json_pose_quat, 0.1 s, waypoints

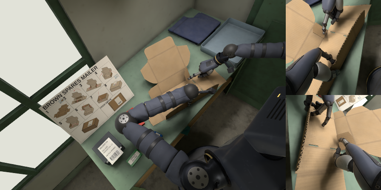R 519 -175 816, 0 0 -100, 42 91 0, 0, tips 26 84 87, 27 141 99, 5 40 64, -10 38 59, -21 38 54. L 414 10 835, -21 10 -97, -88 42 23, 35, tips 19 -35 125, 23 -53 124, 2 -117 127, -9 -33 108, -20 -39 94. Camera 69 321 1712, 51 -11 -86, -43 -89 -14
{"right": {"position": [0.519, -0.175, 0.816], "rotation": [0.002, 0.213, 0.977, 0.000], "gripper": 0.000, "thumb": [0.026, 0.084, 0.087], "index": [0.027, 0.141, 0.099], "middle": [0.005, 0.040, 0.064], "ring": [-0.010, 0.038, 0.059], "little": [-0.021, 0.038, 0.054]}, "left": {"position": [0.414, 0.010, 0.835], "rotation": [0.065, 0.532, -0.839, -0.099], "gripper": 0.035, "thumb": [0.019, -0.035, 0.125], "index": [0.023, -0.053, 0.124], "middle": [0.002, -0.117, 0.127], "ring": [-0.009, -0.033, 0.108], "little": [-0.020, -0.039, 0.094]}}

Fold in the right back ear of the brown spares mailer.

{"right": {"position": [0.512, -0.205, 0.831], "rotation": [0.002, 0.207, 0.978, 0.001], "thumb": [0.027, 0.083, 0.088], "index": [0.019, 0.133, 0.106], "middle": [0.006, 0.041, 0.064], "little": [-0.020, 0.037, 0.055]}, "left": {"position": [0.412, 0.009, 0.828], "rotation": [0.073, 0.531, -0.837, -0.112], "gripper": 0.020, "thumb": [0.020, -0.051, 0.120], "index": [0.022, -0.047, 0.122], "middle": [0.000, -0.115, 0.128], "ring": [-0.010, -0.033, 0.108]}}
